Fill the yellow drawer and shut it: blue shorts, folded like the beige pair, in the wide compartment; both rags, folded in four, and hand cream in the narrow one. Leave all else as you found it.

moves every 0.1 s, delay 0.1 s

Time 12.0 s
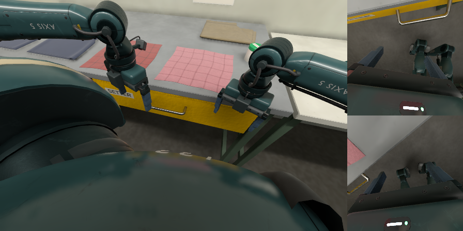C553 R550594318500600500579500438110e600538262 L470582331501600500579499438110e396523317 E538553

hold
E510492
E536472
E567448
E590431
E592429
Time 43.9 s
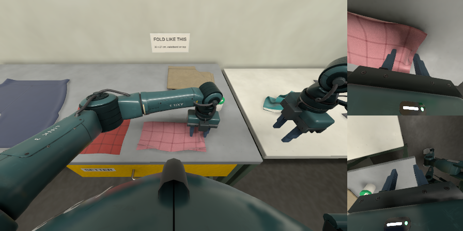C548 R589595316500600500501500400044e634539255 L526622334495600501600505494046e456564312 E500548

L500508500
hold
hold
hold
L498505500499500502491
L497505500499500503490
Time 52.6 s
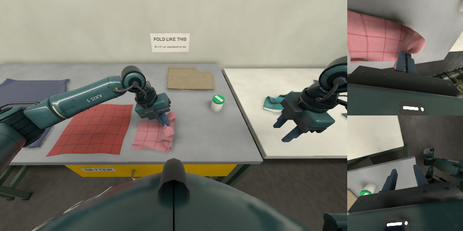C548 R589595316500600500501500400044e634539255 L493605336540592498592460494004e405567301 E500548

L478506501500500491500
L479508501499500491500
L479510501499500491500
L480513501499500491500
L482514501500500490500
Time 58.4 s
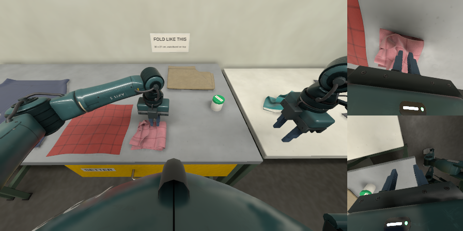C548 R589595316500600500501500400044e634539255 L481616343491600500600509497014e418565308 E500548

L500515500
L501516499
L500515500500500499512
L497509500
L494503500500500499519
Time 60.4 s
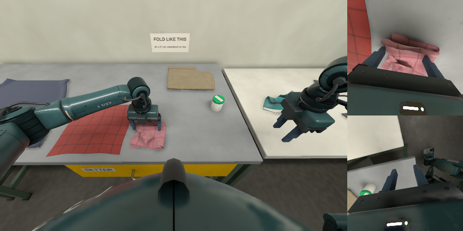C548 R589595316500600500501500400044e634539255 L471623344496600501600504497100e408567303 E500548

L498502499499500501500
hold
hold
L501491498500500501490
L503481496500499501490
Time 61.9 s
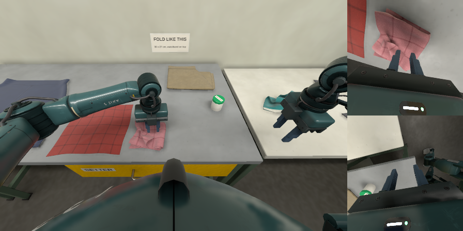C548 R589595316500600500501500400044e634539255 L480615335493600500599507513022e414566306 E500548

L508503489499495500500
L508503490499495500500
L505506493
L502510497
L500512499
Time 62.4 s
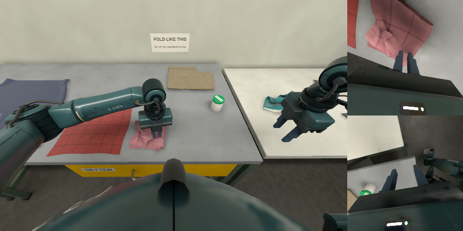C548 R589595316500600500501500400044e634539255 L484618330493600498597507521012e416569306 E500548

L500512500
L500512500
L500511499500500500512
L500507500
hold
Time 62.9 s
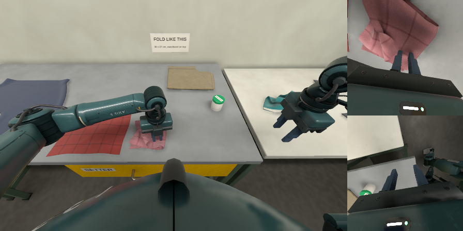C548 R589595316500600500501500400044e634539255 L484623330493600499597507521021e416571305 E500548

L500503500
L499503500500500500512
L497503499
L495503498500500500515
L493502498
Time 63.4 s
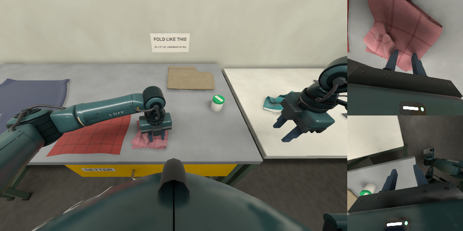C548 R589595316500600500501500400044e634539255 L483623330494600499598506521040e415571305 E500548

L493502498499500500516
L492502498499500500500
L493502498500500500516
L492502498500500500500
L492502498500500500515
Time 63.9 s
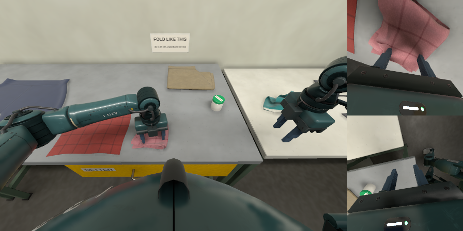C548 R589595316500600500501500400044e634539255 L480623329495600499598505521072e412570303 E500548

L492502498
L493502498500500500515
L492502498
L493502498499500500516
L492502498
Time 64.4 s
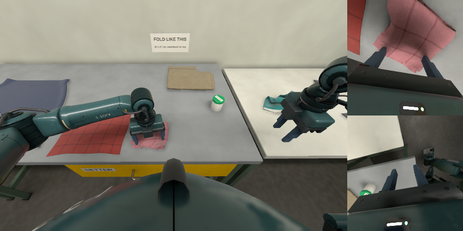C548 R589595316500600500501500400044e634539255 L476623328496600500598504521100e408570301 E500548

L492502498500500500500
L492502498
L493501498
L495501499
hold
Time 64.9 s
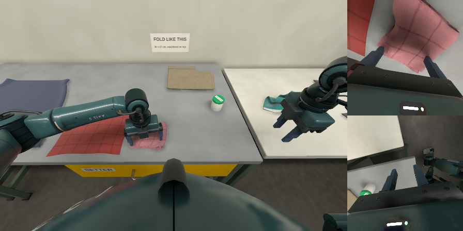C548 R589595316500600500501500400044e634539255 L473623328496600500598503521108e404569299 E500548

hold
L497496499
L496491499
L496488499
L495486499500499500490
L488478500500494499472
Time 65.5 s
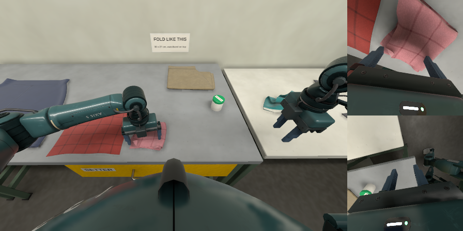C548 R589595316500600500501500400044e634539255 L471620327496600499598504521108e403568299 E500548

L480471501500488498500
L475468501501485498500
L474469501501485498460
L471475502500485499464
L468482503499484500500
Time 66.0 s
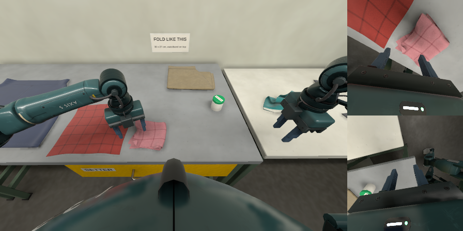C548 R589595316500600500501500400044e634539255 L461605327499600501591500540071e393561294 E500548

L467486503500484500500
L467487504500484500500
L467487504500485501500
L470488504500486501500
L481493502500491500500
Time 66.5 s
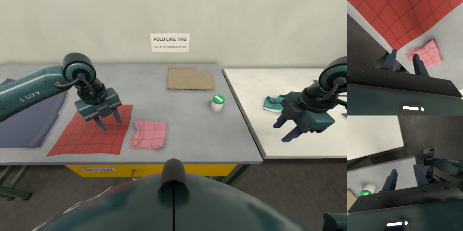C548 R589595316500600500501500400044e634539255 L444597329500600500576500565044e383556285 E500548

L493497501
hold
hold
hold
hold
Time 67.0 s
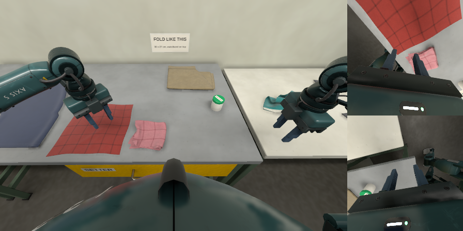C548 R589595316500600500501500400044e634539255 L439595330500600500570500571044e381554282 E500548

L515509501498501502466
L530518502497503503500
L537521504497504503500
L537521503497504503500
L536520503497504503500
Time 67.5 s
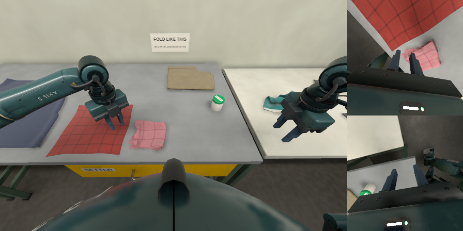C548 R589595316500600500501500400044e634539255 L451602331496600496573505568021e388558290 E500548

L537521503497505503500e532507524
L537520503497504503500e532502523
L533519503497504503500e531502520
L521519502
L508518501
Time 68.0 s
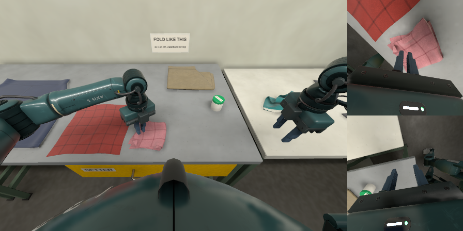C548 R589595315500600500501500400044e634539255 L469613332489599491578514561010e406562303 E500548

L501518499
L501517499
L501517500
L501516500500500500513
L500511500
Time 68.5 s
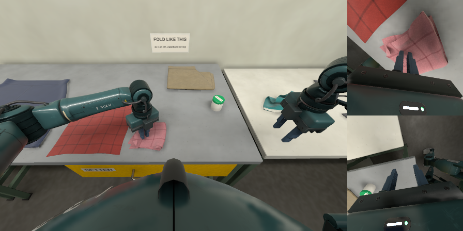C548 R589595316500600500501500400044e634539255 L470622332489599491578514561010e408566303 E500548

hold
hold
L500505499500500500513
L498504497500500499500
L495504496500500499517
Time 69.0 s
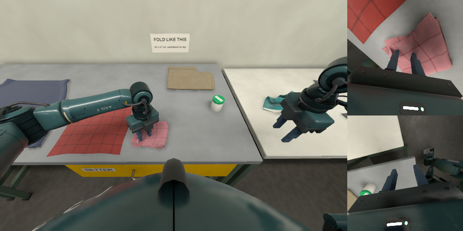C548 R589595316500600500501500400044e634539255 L470623333489599492578513561035e408567303 E500548

L494504495500500499500
L494504494501500499518
L493504494501500499500
L493503494500500499518
L493503494500500499500
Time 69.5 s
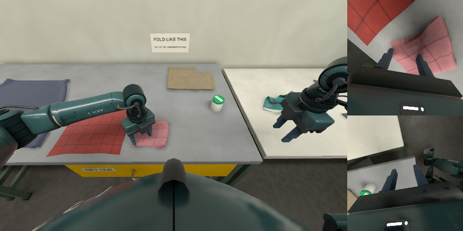C548 R589595316500600500501500400044e634539255 L467623330493600495578509562066e403567300 E500548

L493503494500500499517
L493503494500500499500
L494503494500500499517
L493502494500500499500
L493502495500500499500
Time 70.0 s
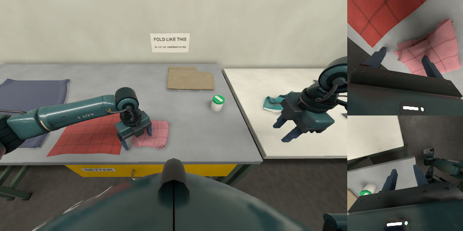C548 R589595316500600500501500400044e634539255 L464623327496600497578505562100e398566296 E500548

L493502495500500499500
L494501495501500499500
L495498496
L497494498
L499491500
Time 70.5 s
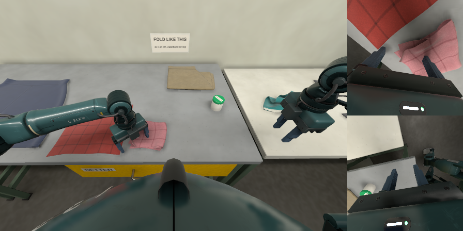C548 R589595316500600500501500400044e634539255 L461623325498600499579502562100e394566293 E500548

L500490499
L499490499
L499491500
L499495500
L500498500
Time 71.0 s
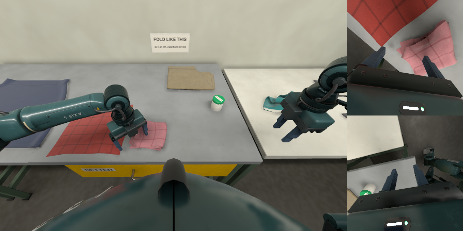C548 R589595316500600500501500400044e634539255 L461618325498600499579502562100e393564293 E500548

hold
hold
L490492501500494500470
L481483502500489500500
L476478503501487499500
L477478503501487499500
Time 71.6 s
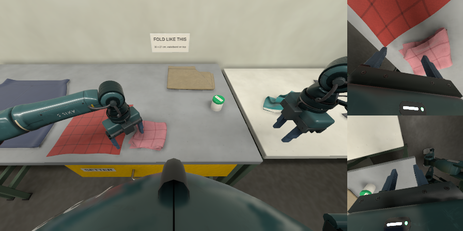C548 R589595316500600500501500400044e634539255 L457614325498600499573502568089e390562291 E500548

L477479503501487500500
L476480503501486500473
L472484503500485500500
L469487503500484500500
L467489503500483500500
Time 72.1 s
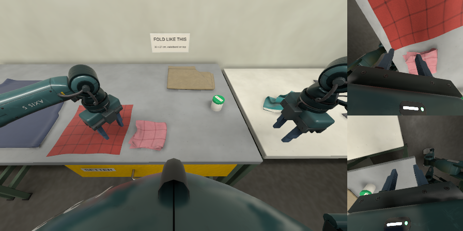C548 R589595316500600500501500400044e634539255 L444603327500600500554500584052e382556284 E500548

L466490504500482500500
L466491504500482500500
L466490504500482501500
L466490503499482501500
L468490503500484500500
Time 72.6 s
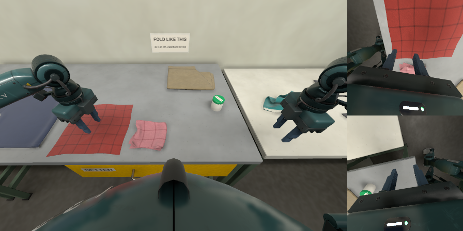C548 R589595316500600500501500400044e634539255 L426598329500600500524500597044e375551273 E500548

L480495502500490500500
L493498501
hold
hold
hold
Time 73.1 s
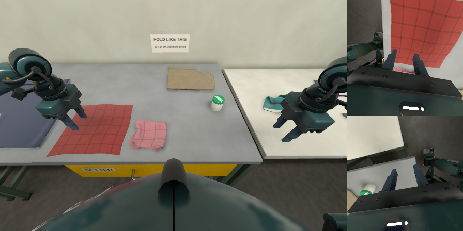C548 R589595316500600500501500400044e634539255 L417595330500600500508500600044e372549269 E500548

hold
hold
B499503500
B499507500
B498512500
B498515500
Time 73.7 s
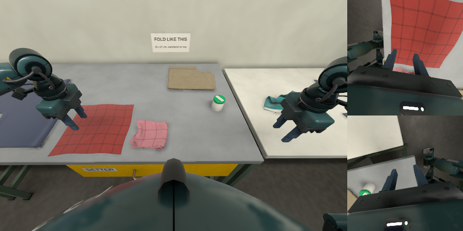C548 R589595316500600500501500400044e634539255 L417595330500600500508500600044e373549269 E500548

B497519500
B497522500
B496525500
B496528501
B496530501
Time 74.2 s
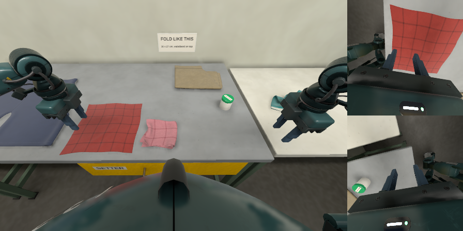C548 R589595316500600500501500400044e635539255 L417595330500600500508500600044e374549269 E500548

B496532501
B495535500
B495537500
B495538500
B494539501
